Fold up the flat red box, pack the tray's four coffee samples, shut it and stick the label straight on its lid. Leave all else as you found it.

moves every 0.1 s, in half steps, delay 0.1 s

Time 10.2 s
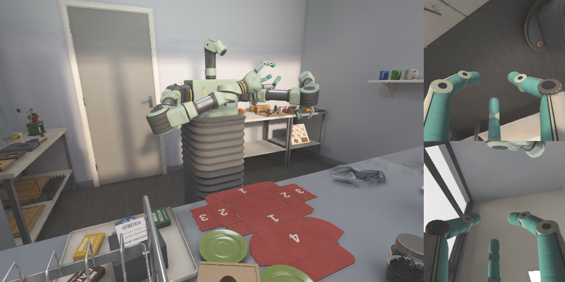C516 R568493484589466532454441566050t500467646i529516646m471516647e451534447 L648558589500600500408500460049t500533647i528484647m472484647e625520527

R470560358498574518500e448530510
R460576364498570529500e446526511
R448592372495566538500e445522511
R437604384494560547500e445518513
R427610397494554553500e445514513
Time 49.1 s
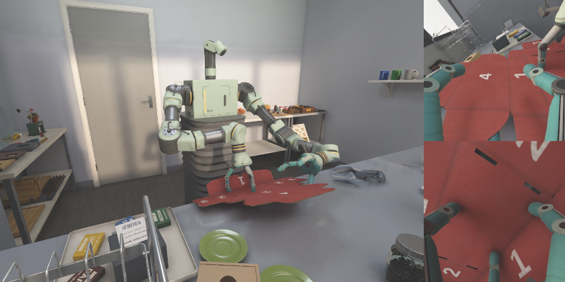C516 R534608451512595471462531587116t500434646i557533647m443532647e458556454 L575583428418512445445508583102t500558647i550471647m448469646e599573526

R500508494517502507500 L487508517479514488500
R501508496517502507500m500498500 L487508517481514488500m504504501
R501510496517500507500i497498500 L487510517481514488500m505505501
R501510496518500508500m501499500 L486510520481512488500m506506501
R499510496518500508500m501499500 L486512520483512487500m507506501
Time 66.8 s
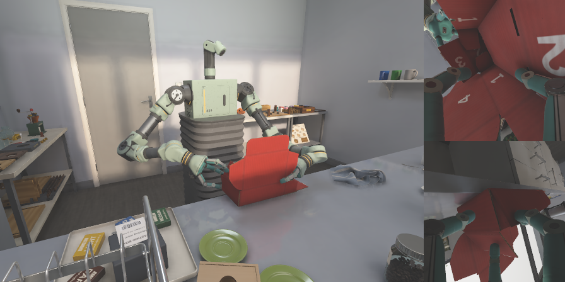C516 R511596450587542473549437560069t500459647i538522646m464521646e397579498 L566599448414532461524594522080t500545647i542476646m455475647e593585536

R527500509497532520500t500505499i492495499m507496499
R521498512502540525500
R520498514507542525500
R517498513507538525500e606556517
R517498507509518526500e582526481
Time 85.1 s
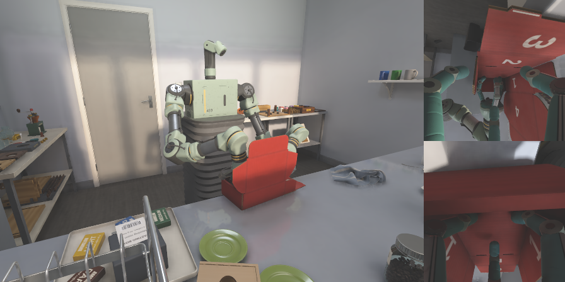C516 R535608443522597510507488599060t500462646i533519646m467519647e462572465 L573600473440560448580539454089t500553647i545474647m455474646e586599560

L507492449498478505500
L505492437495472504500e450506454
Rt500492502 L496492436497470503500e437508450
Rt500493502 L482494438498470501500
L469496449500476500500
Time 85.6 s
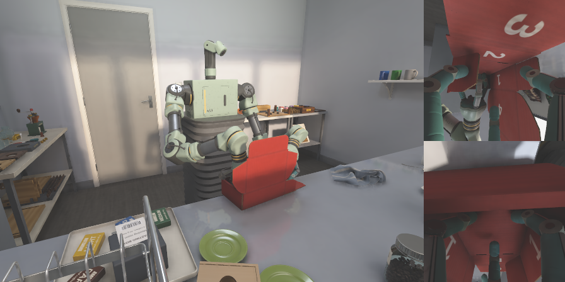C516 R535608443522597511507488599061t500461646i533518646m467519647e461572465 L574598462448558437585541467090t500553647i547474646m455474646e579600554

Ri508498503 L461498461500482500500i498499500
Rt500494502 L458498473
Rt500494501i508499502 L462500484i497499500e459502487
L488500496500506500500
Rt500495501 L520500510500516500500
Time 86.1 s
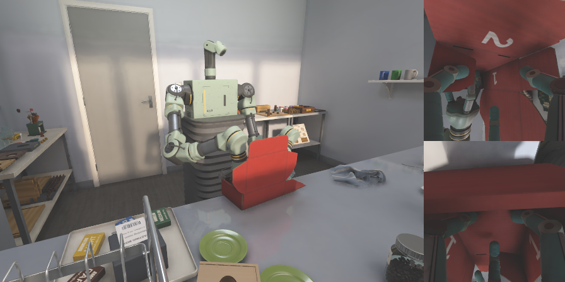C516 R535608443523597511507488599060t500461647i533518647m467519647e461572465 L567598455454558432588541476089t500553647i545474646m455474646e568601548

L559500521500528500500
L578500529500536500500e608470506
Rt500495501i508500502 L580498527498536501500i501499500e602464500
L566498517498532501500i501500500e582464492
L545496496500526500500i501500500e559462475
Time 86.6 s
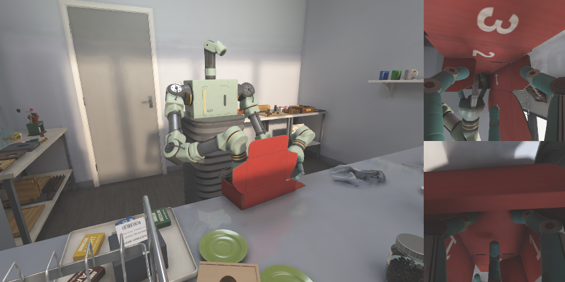C516 R535608443522597511507488599060t500462647i533519647m467519647e461572465 L579598459441557443581541457088t500553647i544473646m455474646e583596549

Rt500496501 L530498478500522500500
L512498468500518500500i501500500
L496498472500516500500
L476498475502516499500
L460498483502518499500
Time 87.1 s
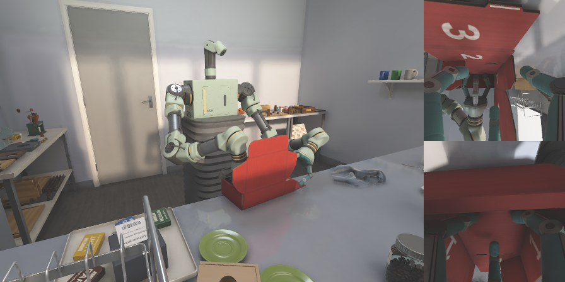C516 R535608443522597511507488599060t500462647i533519647m467519647e461572465 L583598455432557453573541445089t500553647i545474646m455474646e592589542

L454498495500514500500
Rt500496501i508500502 L456498514500510500500
L459498528
L458498530500504500500e482520521
Rt500496501 L453500517500504500500
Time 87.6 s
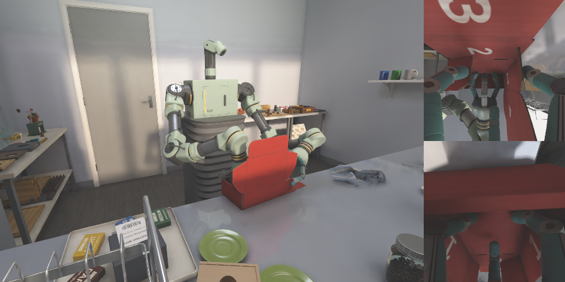C516 R535608443522597511507488599060t500462646i533519646m467519647e461572465 L574598457429557459568541440090t500554647i545474646m455474646e591589540

L449500499500506500500t500498500
L441500479
L439498467
L445498458
Rt500497501 L455498457e460496459
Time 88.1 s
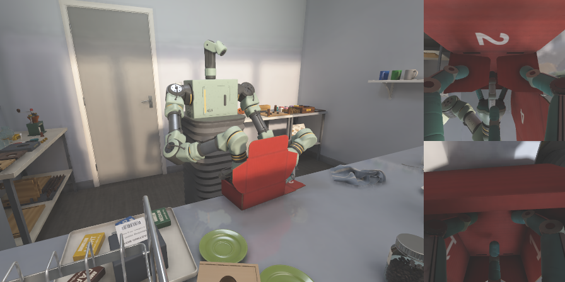C516 R535608443522597510507488599060t500462646i533519646m467519647e461572465 L563598455428558461567541438090t500553646i546474646m455474646e585591540

L466498459
L478498468
L488498479
hold
hold
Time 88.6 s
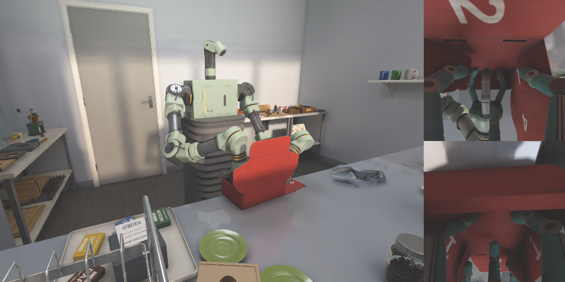C516 R535608442522597510507488599060t500462647i533519646m467519647e461572465 L557598449428558461567541438088t500551646i546474646m455474646e579590533

Lt500502501i499499501
hold
L498498501t500503500
L489498517i499499500
L482498532t500503500i499499500
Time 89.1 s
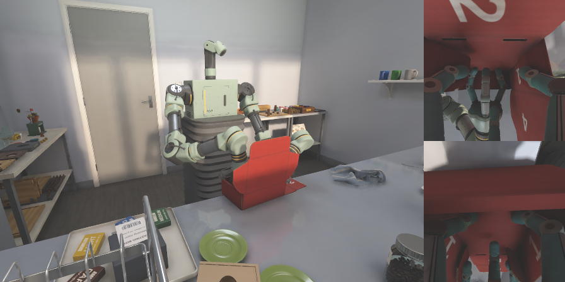C516 R535608442522597510507488599060t500462647i533519646m467519647e461572465 L557598449428557461567541438088t500552647i545474647m455474646e578590533

L482500532t500502500
hold
hold
L501498502i503497499
L511498502i504496499
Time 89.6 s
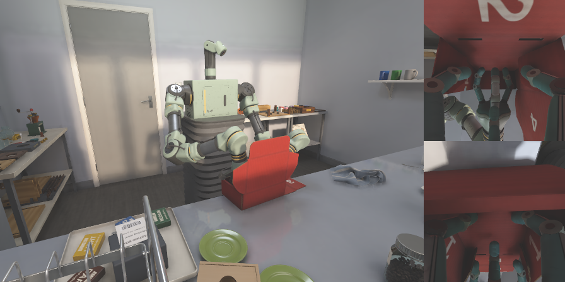C516 R535608442523597510507488599060t500462647i533519646m467519647e461572465 L555598453428557461567541438087t500554647i542476647m455474646e578593537

Ri509500503 L525498506t500500499
L543498514i505495499e524494506
L556500520t500499500
Ri510500502 L556500525i503497500
L549500523i502499500
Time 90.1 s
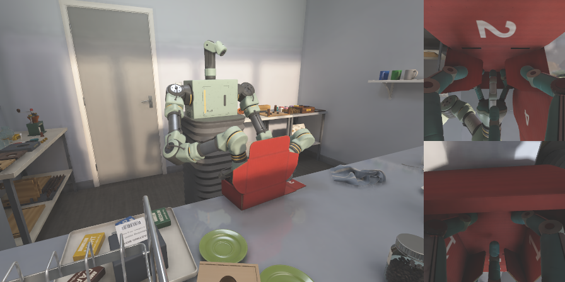C516 R535608442523597510507488599060t500462647i532519647m467519647e461572465 L562598455428557461567541438091t500553646i546472646m455474646e582592538

L529498515i499502500
L513498508
Rt500498501
hold
hold
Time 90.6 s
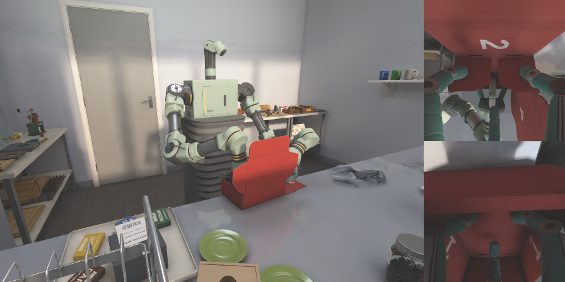C516 R535608442523597510507488599060t500462647i533519646m467519647e461572465 L567598458428557461567541438090t500553647i546473646m455474646e587591541

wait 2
L498498501
hold
Ri510499502
L498498501
hold
Ri511499502
hold
Le517494507
Rt500497500 Le540486517
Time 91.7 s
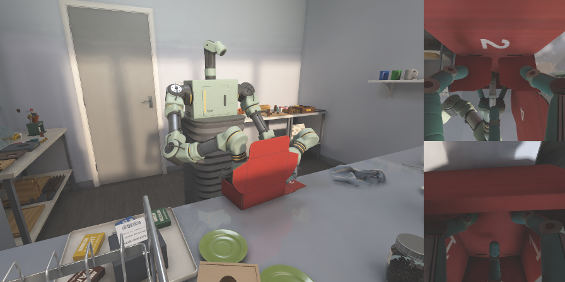C516 R535608442523597510507488599060t500462647i533519646m467519647e461572465 L567598458428557461567541438090t500553647i546473646m455474646e587591541

Le560478525
L500498500e566474525
Rt500498501 Le566470523
Le564466519
L501498502t500497500i497502500m503502500e560462519
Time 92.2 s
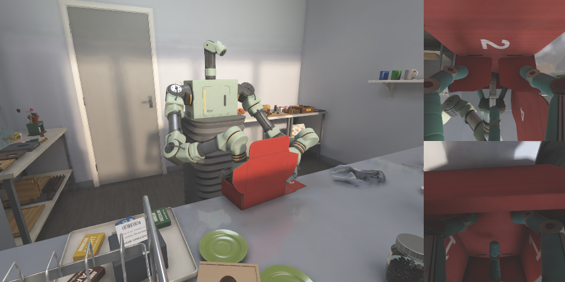C516 R535608442522597511507487599060t500462646i533519646m467519647e461572465 L567598458428558461567541438090t500553647i546473646m455474646e598587546

L506496517t500488500i489506500m510506500e550472527
L513494536t500488500i489507501m510506500
L513494555500496506500t500488500i490506500m510506500
L507496566500490513500t500493500i494504500
Rt500498501 L497502573500484519500t500491498i490506498m511506498
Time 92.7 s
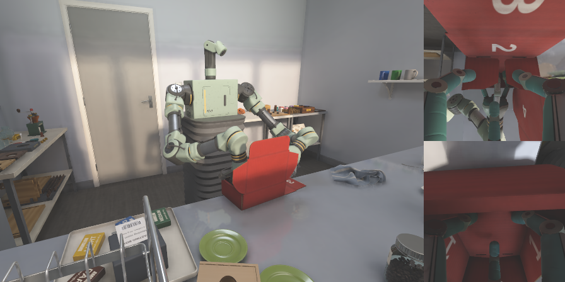C516 R535608442523597510507488599060t500462646i533519646m467519647e461572465 L569597464428556460567542439063t500539647i534480646m466480647e609583553

L488506579501478525500t500498500i498501500m502501500
L480510581501474532500t500496499i496502499m504502499
L479510582500472534500t500485496i482510494m518510494
L477510583500470534500t500498500i497502500m503502500e445540624
Ri511500503 L479510582501472533500t500504502i504498502m496498502e436534623
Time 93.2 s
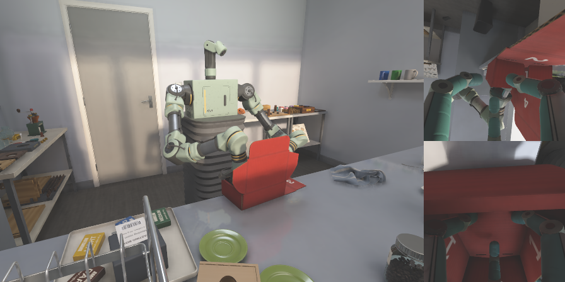C516 R535608442523597510507488599060t500462646i533519646m467519647e461572465 L567599481426542447567556451033t500525644i521488643m479488643e606590577

L478512574501472532500
L481516564501474532500
Ri512500503 L484528544501474532500
Rt500499501 L490538525501474532500
L493552505501472532500
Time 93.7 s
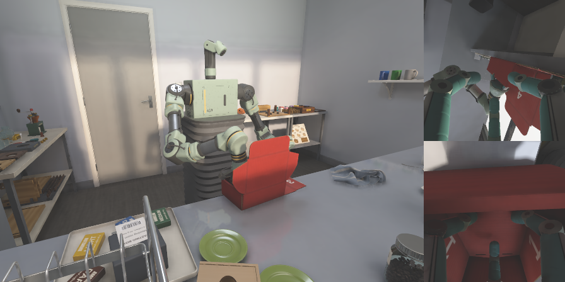C516 R535608443523597510507488599060t500462647i533519647m467519647e461572465 L563602495430525433560572464049t500533647i528484646m472484647e591596601

L496560489501472532500
Ri512500502 L499568479501470532500
L501572474501472532500
L504576471500474530500
L508576469501478525500
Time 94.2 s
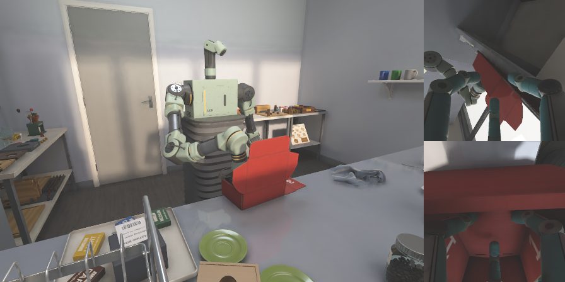C516 R535608442523597510507488599060t500462647i533519647m467519647e461572465 L564616491442509419547585476050t500533647i529484646m472484647e573602604

L511566471500484517500
L512552474500488511500
L516528469
Ri512500502 L520510461
L520492461
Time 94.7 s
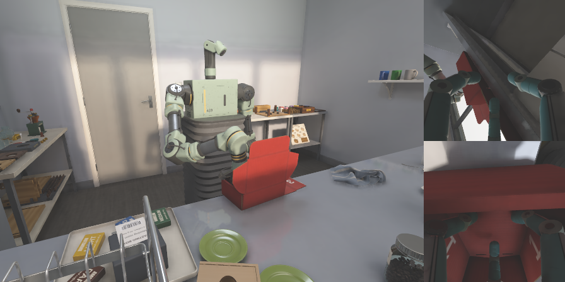C516 R535608442523597510508488599060t500462647i533519647m467519647e461572465 L566627485450503413539590480050t500533647i529484646m472484647e564606596

L515484471502500499500
L512468485504500501500
L511452494504500501500
L513438502509500501500
L517434507511500500500
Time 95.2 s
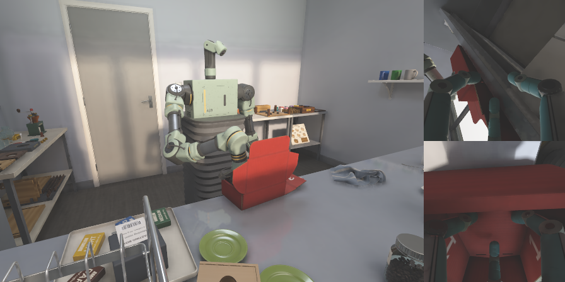C516 R535608442523597510508488599060t500462647i533519647m467519647e461572465 L570622480450505413539590482050t500533647i529484646m472484647e568606592

L518430508514502497500m499499500e554484525
Rt500499500 L515428507514504493500m499498500e562480520
L511432502512510485500m499497500e572476506
L507436495509516478500e580472492
Rt500499500i512501502 L505448490504522471500m498497501
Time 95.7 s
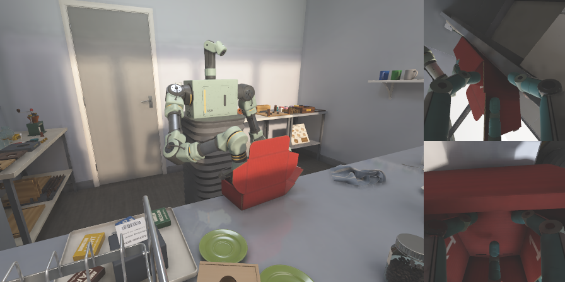C516 R535608442522597510508488599060t500462646i533519646m467519647e461572465 L573608481448516416544589490049t500533647i529484646m472485646e580602597

L503456484500524466500
L502466482498526465500m498496501
L501470480496528465500
L503474480497530467500
Rt500499501 L503478478495532468500
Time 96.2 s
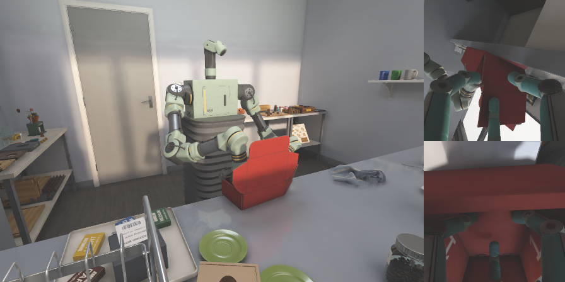C516 R535608442522597511507487599060t500462646i533519646m467519647e461572465 L574600478439529427561576480050t500533647i529484646m472483647e596596590

L502482476495532468500m497498500
L501484474493532469500
L501486474496532470500
L501486472496534470500m498499501
L498484471497534469500m498500501
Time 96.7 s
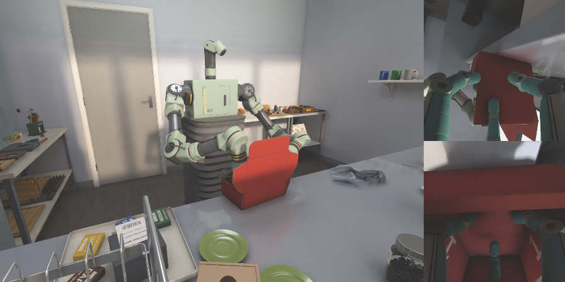C516 R535608442522597510507488599060t500462646i533519646m467519647e461572465 L574597473431542441570560461051t500533647i529484646m471482646e607589578

L496484470497534469500
Ri512500503 L491484469502532470500
Rt500498501 L489484468504530469500m499501500
L488486472507526472500
L492488477506520476500
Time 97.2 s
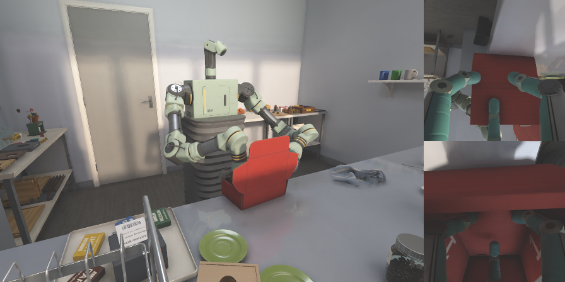C516 R535608442522597510507488599060t500462646i533519646m467519647e461572465 L573595467430557458570543443051t500533647i529484646m471483647e614580561

L493492486503512486500
Lm500501501
L497498497499502498500
hold
hold
Lm499500500
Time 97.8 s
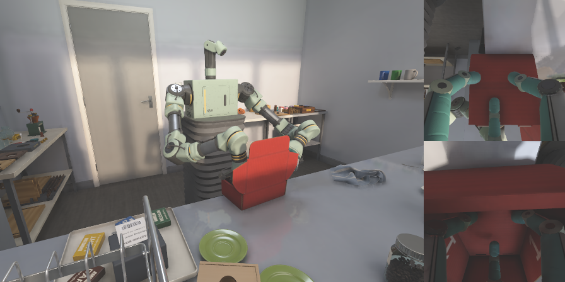C516 R535608442522597510507488599060t500462647i533519646m467519647e461572465 L573594465432564464569539438050t500533647i529484646m471484647e616576554

hold
L496500499m499500499
hold
hold
Lm499499500
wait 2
L490494497505500492500m499499501
L485492493509500484500
Ri511501503 L477488489514500474500
L472488487518498468500e503466444
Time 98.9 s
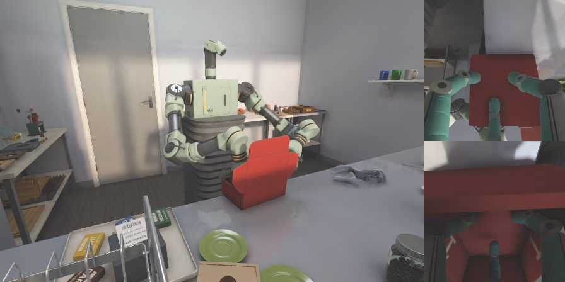C516 R535608442522597510507488599060t500462647i533519646m467519647e461572465 L572593465434567465570537439050t500533647i529484646m472484646e616575552

L472490487521498463500m499499500
L472492487521500463500
L474496488521500463500m497497501
Rt500499501 L474500488523500462500
L476504487523500462500m495496503
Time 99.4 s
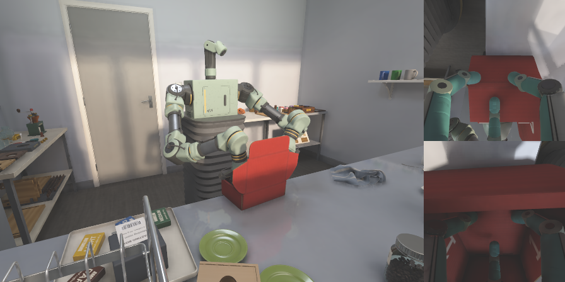C516 R535608442522597510507488599060t500462647i533519647m467519647e461572465 L567592463454585475579526444047t500533647i529484646m474486645e617566539

L477506489523500462500m494495503
L479510488523500462500m493494503
L480512490522500460500m492495503
L482518492522500460500m493495502
Rt500498500 L485524495521500463500
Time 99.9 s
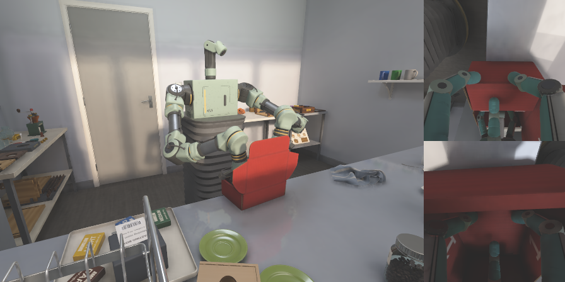C516 R535608442523597510507488599060t500462647i533519647m467519647e461572465 L564594461480597490584512447050t500533647i529484646m472483647e613554524

L490536497515500471500
L495546498510500481500m498499500e467516478
Ri512501502 L503550501m500501500
L506548504m501502500
L508540505m503502500
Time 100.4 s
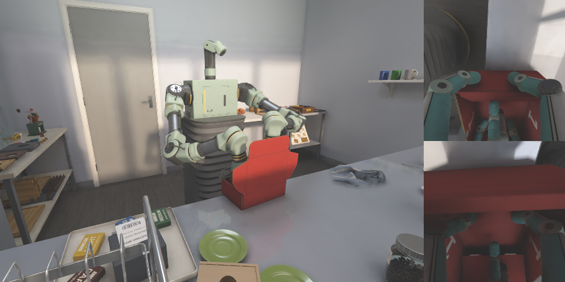C516 R535608442523597511507487599060t500462646i533519647m467519647e461572465 L562601460499600500585501448054t500533647i529484646m466480648e605552515

L508530505m504502500
L506518504m504503500
Lm505503499
hold
Lt500495500i497502500m502502499
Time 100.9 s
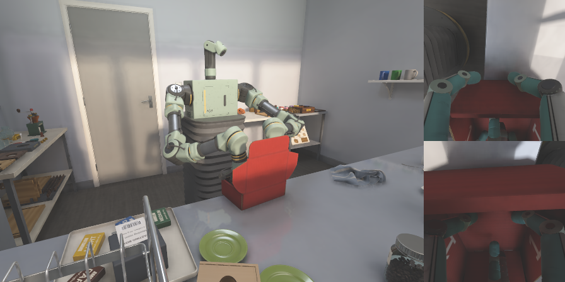C516 R535608442523597511507487599060t500462646i533519646m467519647e461572465 L564607461499600500585500448052t500533647i529484646m469482647e605556517

L500500500i496502500m501501499
Lt500494500i496502500
Lt500494500i496502500
Lt500494500i496502500m500501500
Lt500494500i496502500m500501500
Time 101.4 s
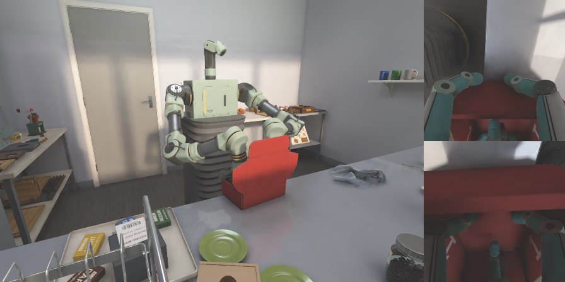C516 R535608442523597511507487599060t500462646i533519646m467519647e461572465 L564607461499600500585500448044t500526647i524486646m469482646e605556517

Lt500494500i496502500m500501500
Lt500494500i496502500m500501500
Lt500494500i496503500m500501500
Lt500494500i496503500m500501500
Lt500499500i496503500
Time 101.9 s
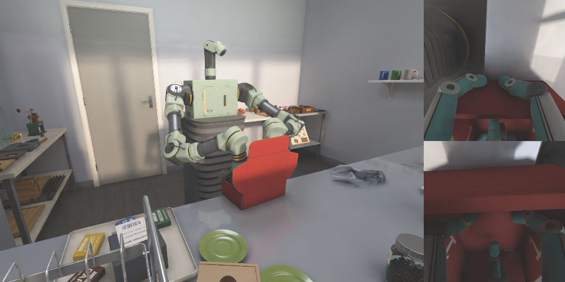C516 R535608442523597511507487599060t500462646i533519646m467519647e461572465 L564607461499600500585500448034t500516647i519489647m468482647e605556517

Li496502500m500501500
Li496502500
Rt500499501 Li496502500m500501500
Li495502500
Li495503500
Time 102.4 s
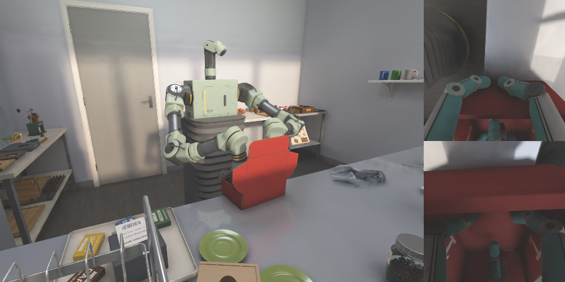C516 R535608442523597511507487599060t500462646i533519646m467519647e461572465 L564607461499600500585500448030t500516647i514492647m468481647e605556517

Ri512501503 Li494503499m501500500
Rt500498501 Li493503499
Li493503499
Li493503499
Lt500487493i482509488m516509495
